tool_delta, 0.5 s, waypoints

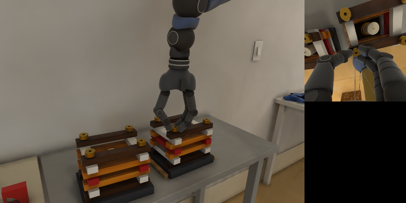R 77 276 624, -1 100 0, 97 1 23, 13, tips 0 -18 176, 15 18 177, -15 16 178. Base. Camera 456, 1 31 95, 100 -2 0

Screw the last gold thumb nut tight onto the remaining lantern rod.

R503503500500500611488t500507497i500497499m500496498 B500500500
